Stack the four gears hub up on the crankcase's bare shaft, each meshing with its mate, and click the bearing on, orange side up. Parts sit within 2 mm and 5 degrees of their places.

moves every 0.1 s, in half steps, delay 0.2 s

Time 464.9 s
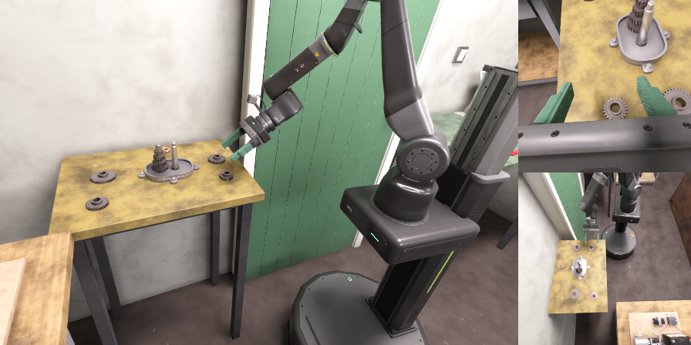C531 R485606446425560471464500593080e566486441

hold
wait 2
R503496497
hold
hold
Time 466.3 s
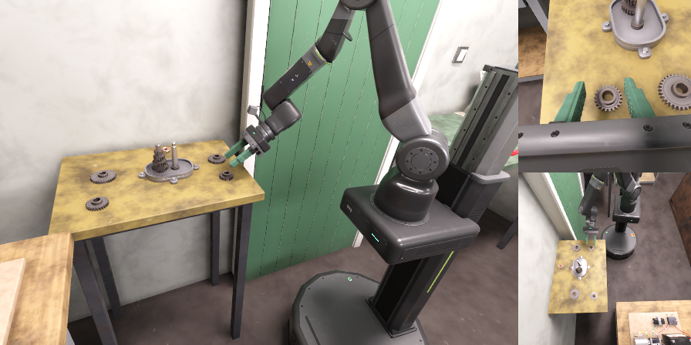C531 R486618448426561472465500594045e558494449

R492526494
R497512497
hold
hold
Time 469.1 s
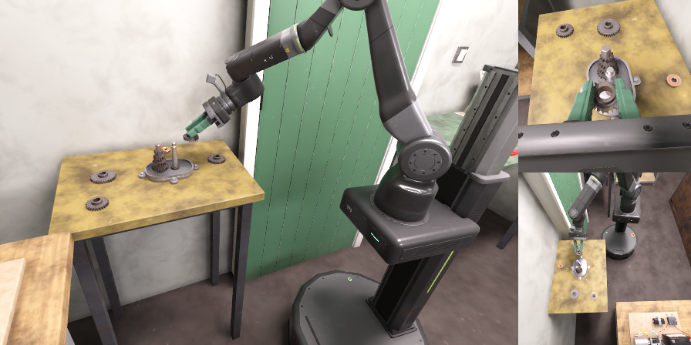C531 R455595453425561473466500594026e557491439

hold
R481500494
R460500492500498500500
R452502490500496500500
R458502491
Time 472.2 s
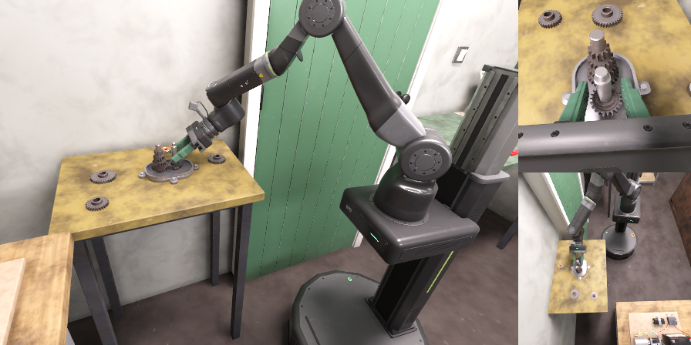C531 R442611450426560470463500593040e543503441

R484410476499494502505
R468458452500494500500
R451508431498492499508
R442536423497494501500
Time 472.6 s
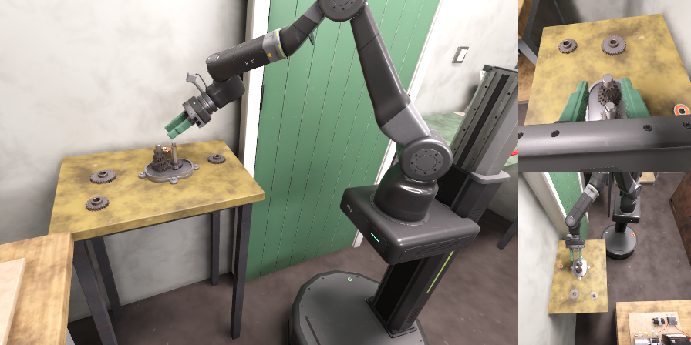C531 R439592446426558466459500591040e548497436

R443542424499496502504
R446542423498496504500
R446542423498494504504
R445544424500496504500
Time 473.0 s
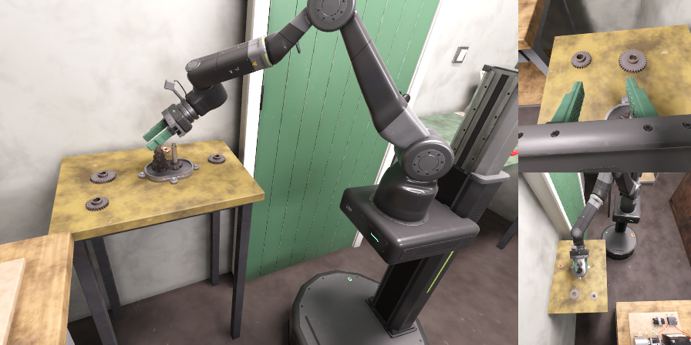C531 R426600430428558462455501589052e537506430

R446542427499496506500
R452538434
R460532446498498504504
R471522457
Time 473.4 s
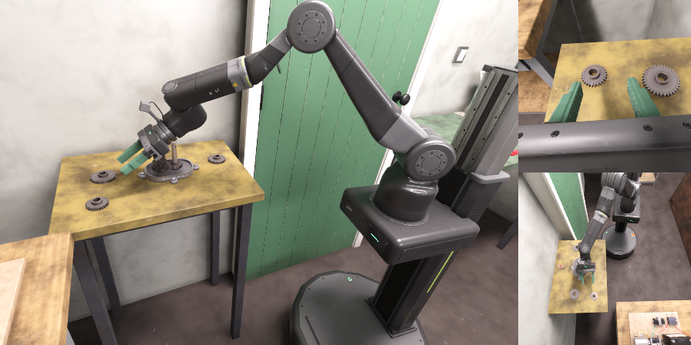C531 R414610413427555459452501587056e527517423

R481514472500500504500
R493506486
R500500496499500502500
hold
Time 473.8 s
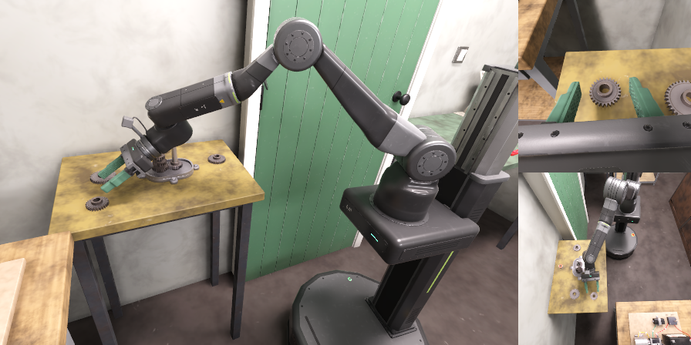C531 R408615405426554459451500587060e523523419

hold
hold
hold
R502496501
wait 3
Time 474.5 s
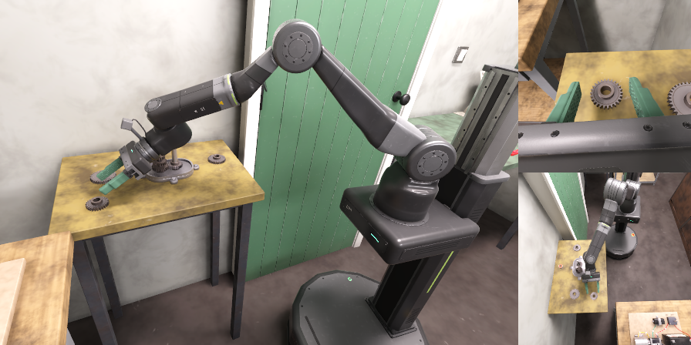C531 R407615405426553458451500587060e523523420

R495514496500500500492
R487528490500500500485
R484536487
R486532487500500500482
R489528491
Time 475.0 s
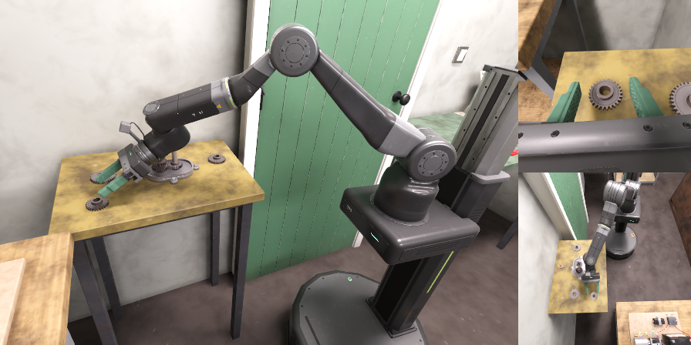C531 R405619404426553458451500587060e520528419

R491520492
R496512494
hold
hold
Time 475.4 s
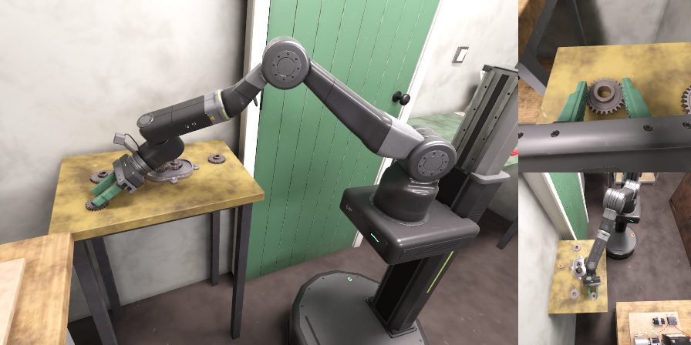C531 R402625402427554458451500587042e518533418

R503498499502500501460
R503498499502500501460
R503498499500500500460
R503498499500500500466
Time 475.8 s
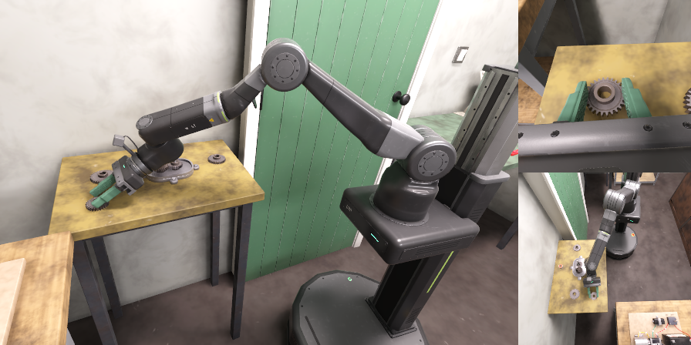C531 R402625402426554459451500587034e518533418

hold
hold
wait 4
R506470502
R509440508498502499500
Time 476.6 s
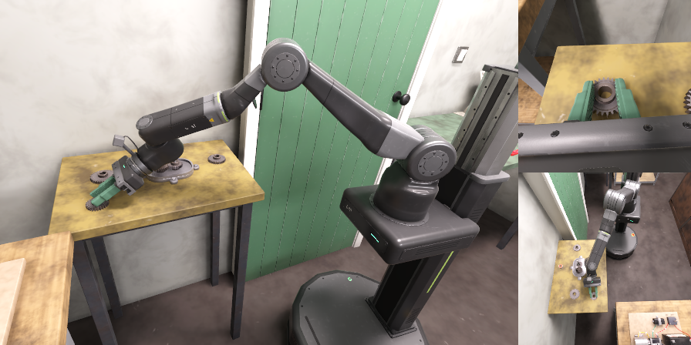C531 R402625402426554459451500587026e518533418

R519416521501504498500
R533412536501504498500
R544418549501504498500
R554434562501504498500
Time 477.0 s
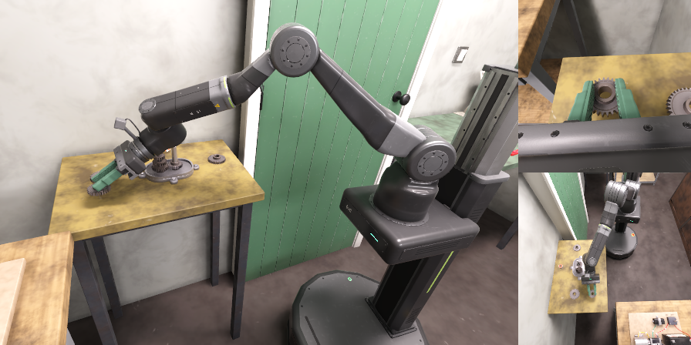C531 R406609406426554460453500588026e525520419

R561448572
R565460576501502498500
R566468578499504497500
R568474579500504500500
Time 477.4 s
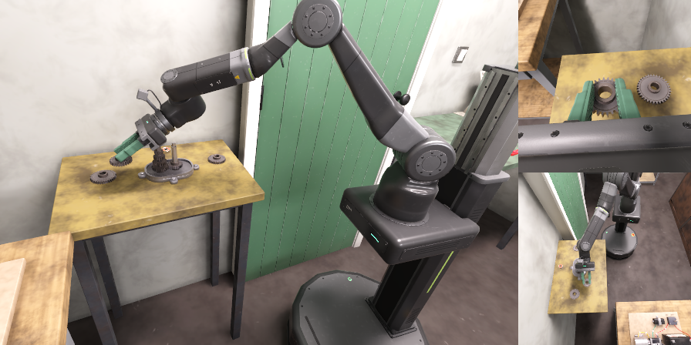C531 R419598422426556462455500589026e535507426

R568480579499504502500
R568484579499506502500
R561492572500506504500
R553500560500506504500
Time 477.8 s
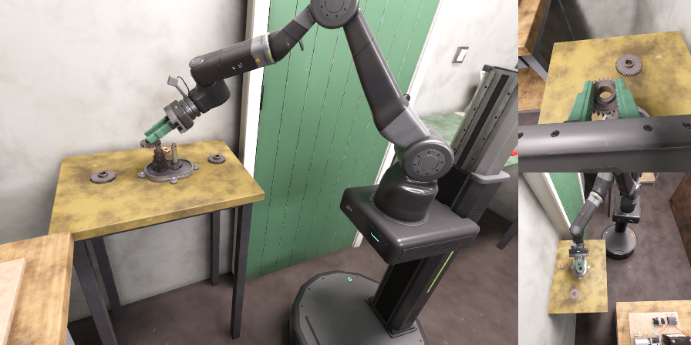C531 R433593440424555465459501591026e545499435

R537510542
R520514524500504500500
R509510508
hold
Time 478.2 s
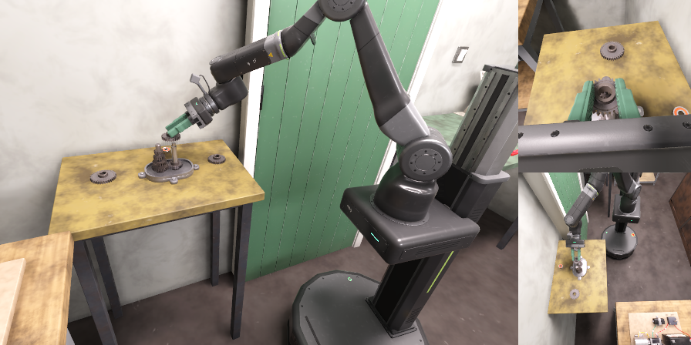C531 R441595450422554468462500593026e549498440

R504498500
R503498499
hold
hold
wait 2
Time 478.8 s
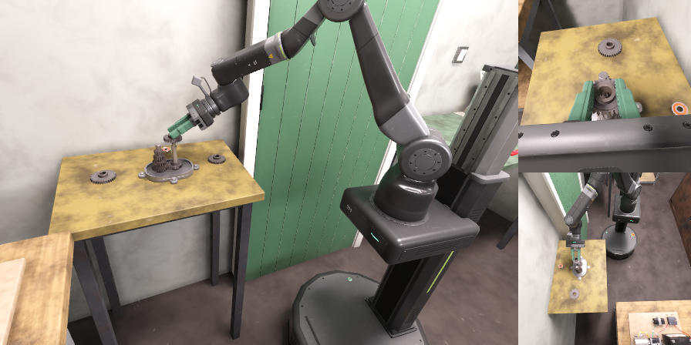C531 R442596450422554468462500593026e549498441

hold
R503506497
R505516498
R504520500
R504520500
R503524499
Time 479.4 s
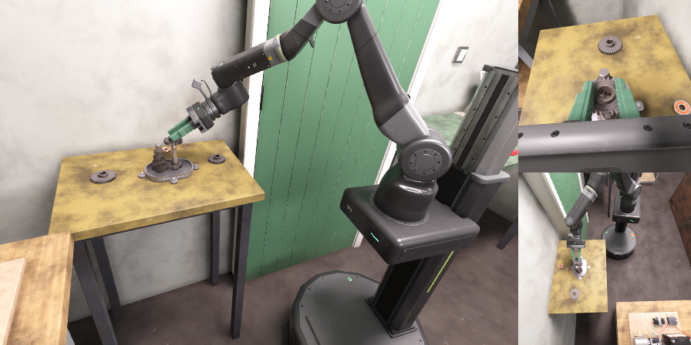C531 R442599450422554468462500593026e547499441

R503530499
R503540497
R503544499
R503538499
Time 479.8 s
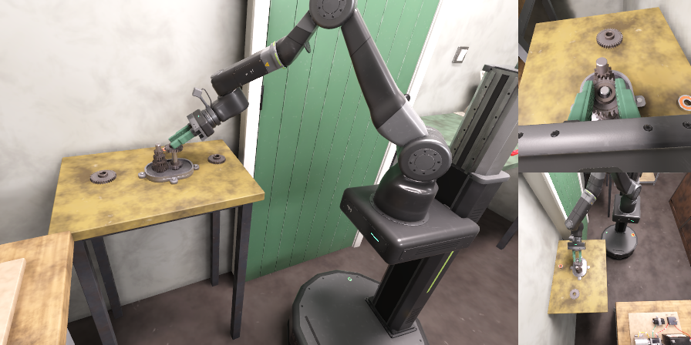C531 R442607450422554468463500593026e544503443

R503524497
R503518497
R503516499500500500514
R503508499
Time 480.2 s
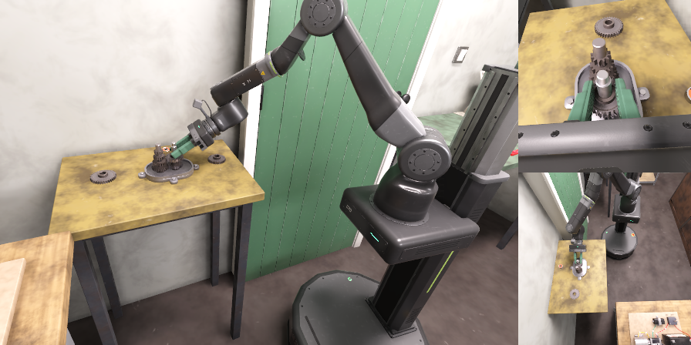C531 R442614450422554469463500593026e541507445

hold
hold
hold
hold
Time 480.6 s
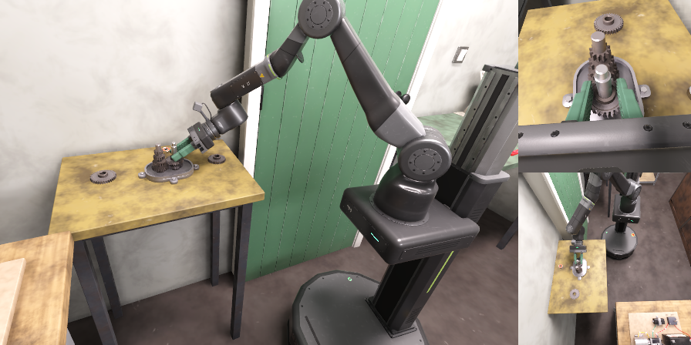C531 R442615450422554468463500593040e540508446

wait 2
R524490510500508500500
R551484524500516500505
R572480540501524498500
R583486551500530496511
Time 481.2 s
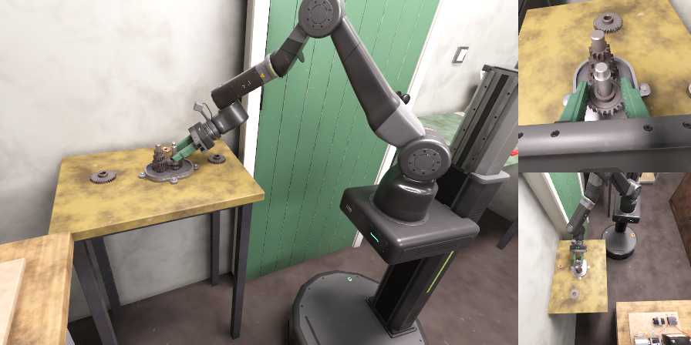C531 R445614452421554472466500594040e544504446

R589494557500532496500
R588502559502532496517
R578506553502530496500
R565506545501524494503
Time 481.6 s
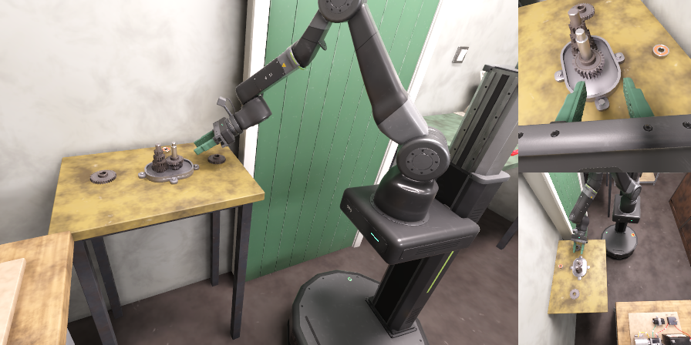C531 R463612464418556490489501599057e555496450

R549508534500518496500
R534506523501512498500
R519504512501506498500
hold
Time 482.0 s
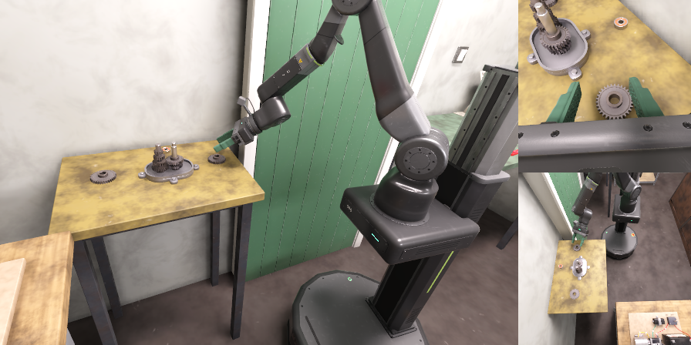C531 R476614473419558504506501600060e560494453

hold
hold
R494514499500500500492
R487530501500500500485
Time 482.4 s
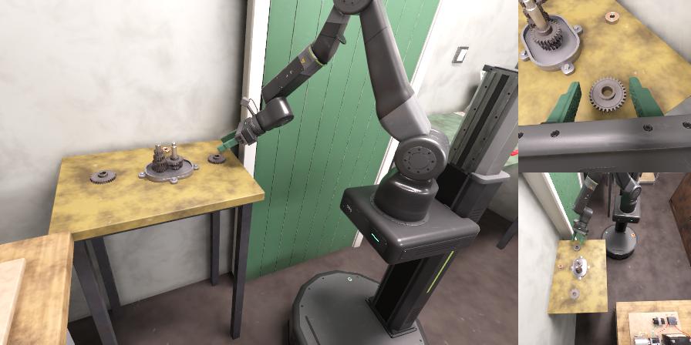C531 R477614474419559506507500600060e560494453

R482536501
R485534500502500501482
R487530499
R491522501
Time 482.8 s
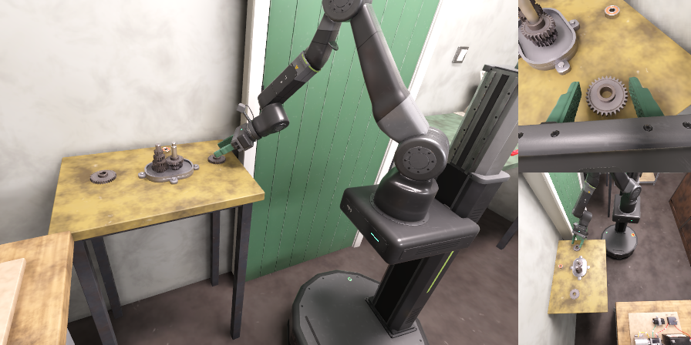C531 R473623475419559506507500600042e554500457

R496510500
hold
hold
R503498499500500500460
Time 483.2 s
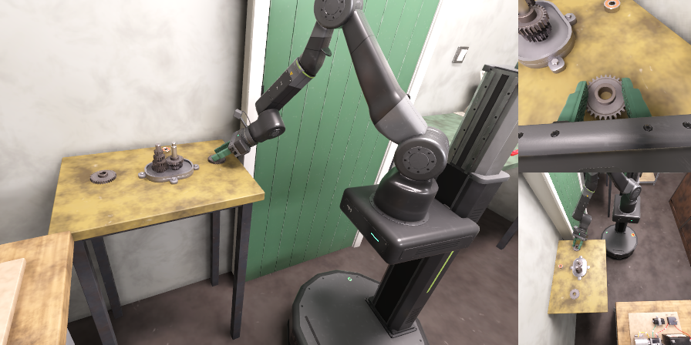C531 R472625475419559506507500600042e552503458

R503500499500500500460
R503498499500500500460
hold
R501498498500500500460
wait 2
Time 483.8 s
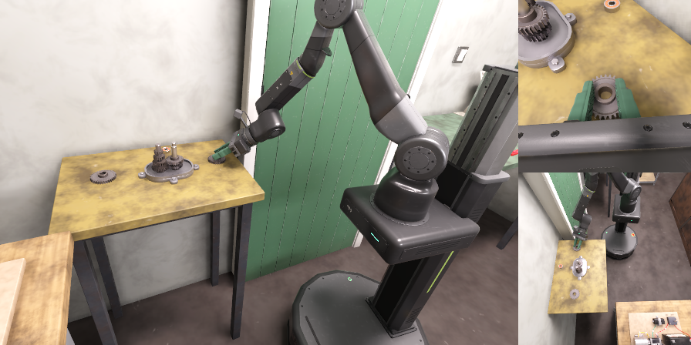C531 R472625475420559506507500600026e552503458

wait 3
R502478496
R500456496500498500500
R495436491499496502500
R486424487497494501500
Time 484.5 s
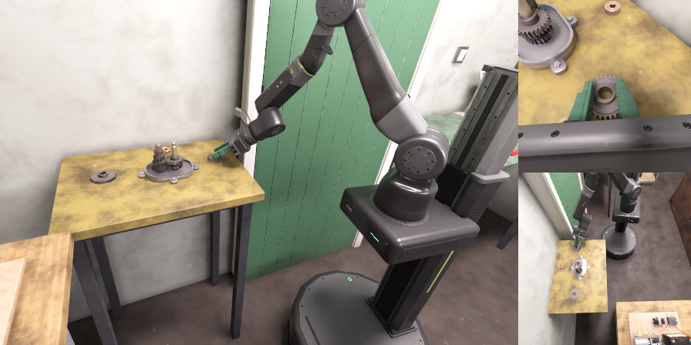C531 R472621475420559505507500600026e554499455

R476424479499492502500
R465428470501488503500
R450438459500484500500
R437448449500480500500
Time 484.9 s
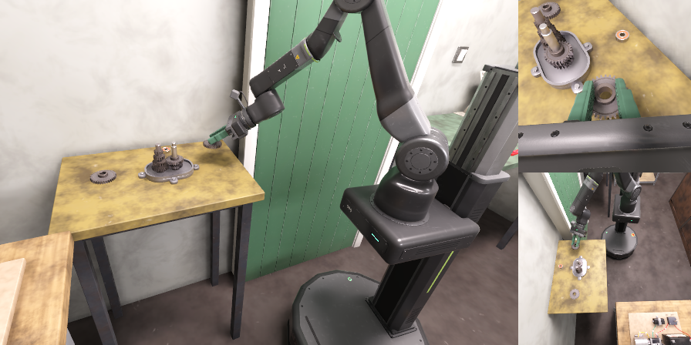C531 R467605470419558499500501600026e560492446

R429460441502478501500
R429472441502478501500
R436480446500480500500
R446488453500484500500
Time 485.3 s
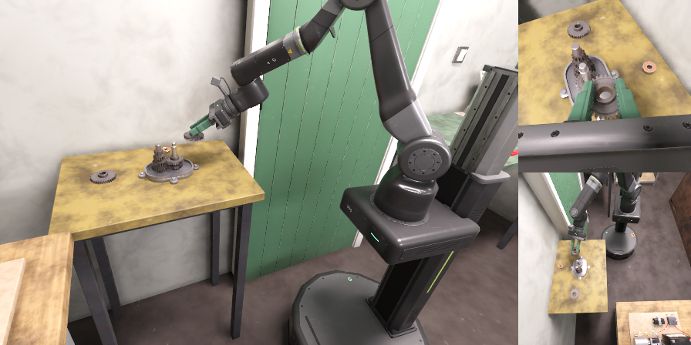C531 R451596458420559486483500599026e556492438

R464496467502486501500
R481502479502490501500
R491500490499494502500
hold
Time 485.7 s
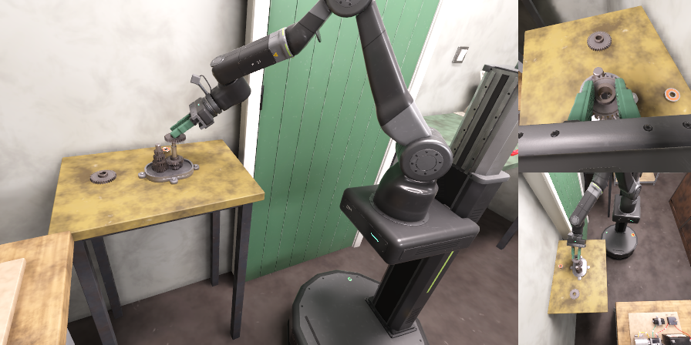C531 R442596451423559478473500596026e550495436

hold
hold
R503508499
R504518500
R504520500
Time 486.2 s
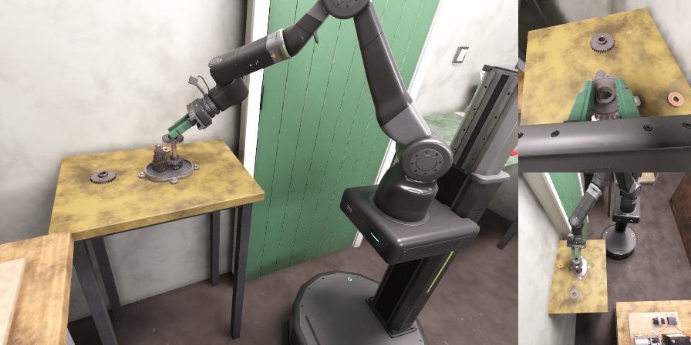C531 R442596450422559477472500596026e549496437

R503520499
R503526499
R503532499
R503532499
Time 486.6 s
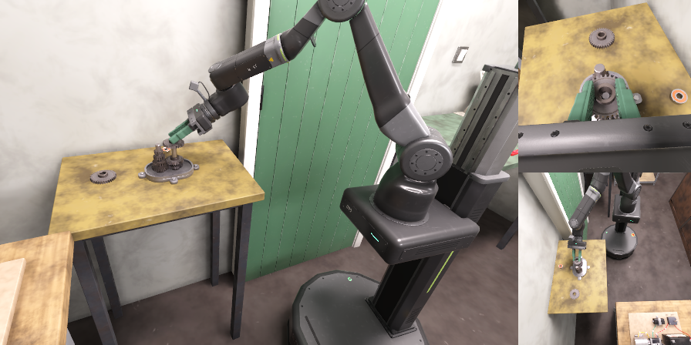C531 R442602450422559477472500596026e547499438

R503524499
R503520499
R503516499500502500514
R503508499
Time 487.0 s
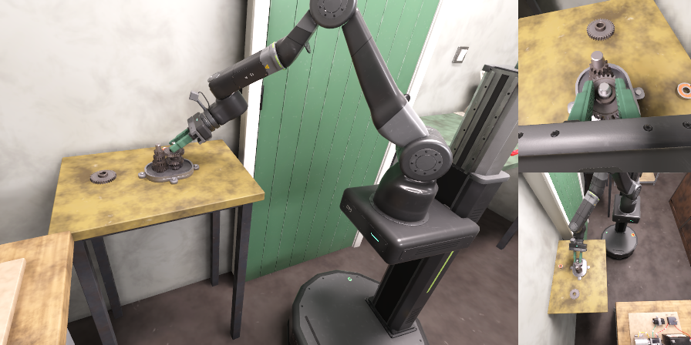C531 R442609450422559477472500596026e544502440

R503500497500500500500
hold
hold
hold
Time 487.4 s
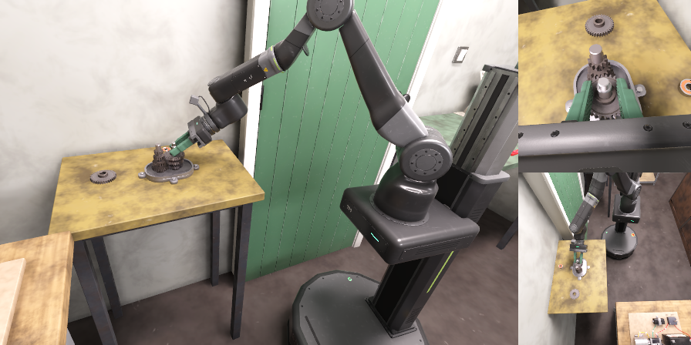C531 R442611450422559478473500596040e543503440

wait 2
R496476498501508503500
R486454496502518505503
R469450487502526510500
R449458478503530514506
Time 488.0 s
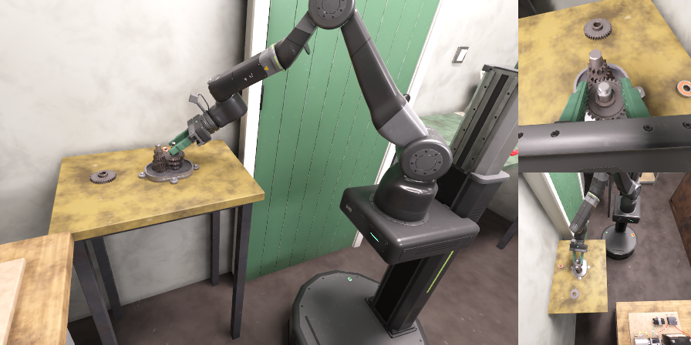C531 R440606450420558483479499598040e545500437

R433468474503534514500
R424478470504534515506
R417488465504534515500
R414496463503534512504
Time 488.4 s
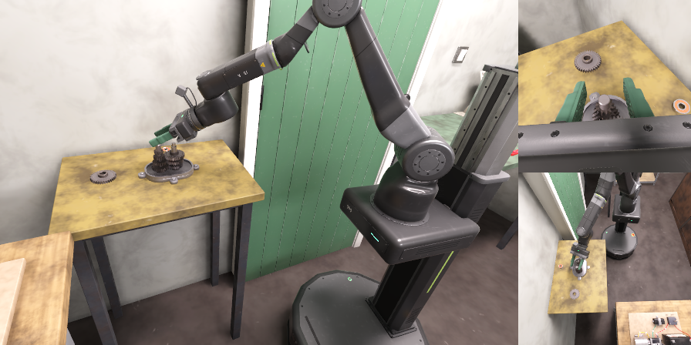C531 R426599445413549505504496600050e541502429

R415504464501536509500
R420514468498536506503
R430524470496534500500
R444536474493534497500
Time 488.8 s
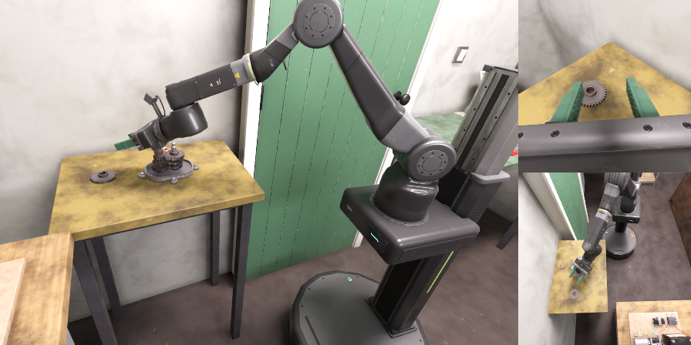C531 R407601437415543529531497595057e529514420

R462544482492530494500
R478546486492522492503
R490536493494516493500
R499528497496510494500
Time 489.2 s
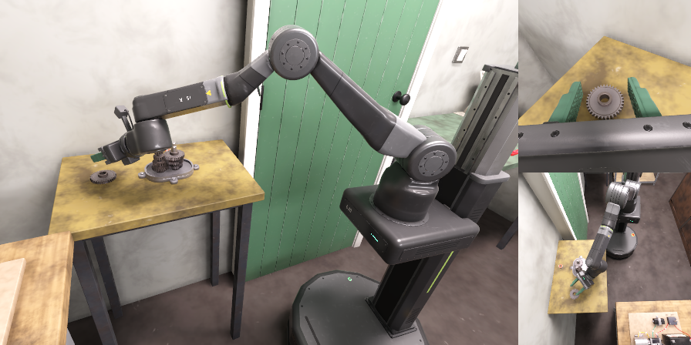C531 R397610433425549544551500586060e520529415

R503514499497504497500
R503502499
hold
R503498499500500500500
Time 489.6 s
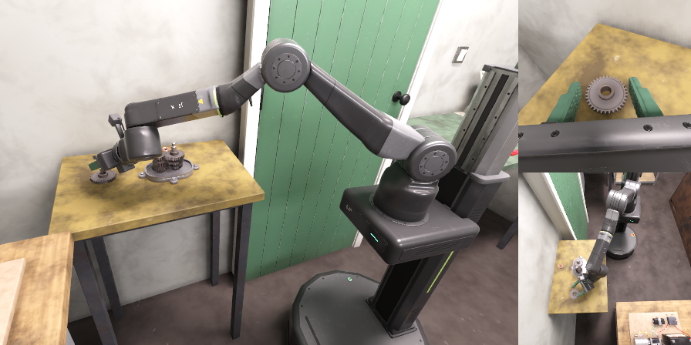C531 R397615432429553547555500583060e518532415

R500500500500500500493
R494514504
R488528508500500500486
R485534511
R485532511500500500482
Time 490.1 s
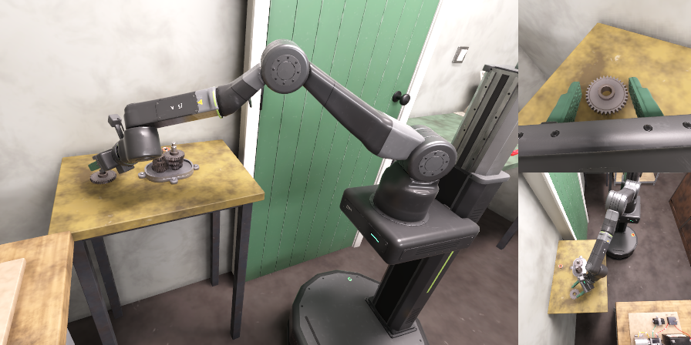C531 R395618433429553547555500583060e516536415

R487528510
R492520508
R497508503
hold
